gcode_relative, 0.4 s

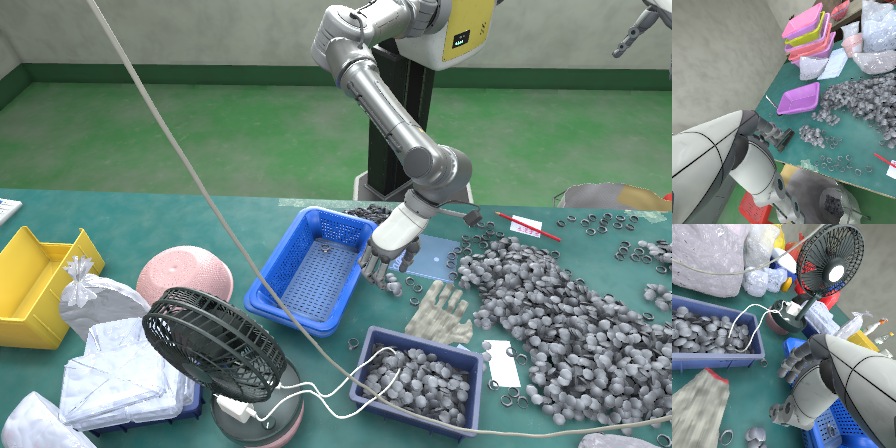R 538 -736 878, 0 0 -100, -14 -99 0, 41, tips 14 22 134, 25 79 135, 6 80 135, -11 81 131. L 621 -91 1122, 0 0 -100, -100 0 0, 104, tips 9 10 133, 25 -112 135, 6 -113 135, -11 -113 131. Camera 857 -1126 1559, -53 42 -73, 65 76 -3

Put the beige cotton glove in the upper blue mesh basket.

T1 G91 G1 X19.6 Y18.0 Z-2.1 A-0.2 B-0.3 C15.7 S40.5
T1 M100 (thumb) -0.2 1.8 0.2
T1 M100 (ring) 0.0 -1.2 0.0
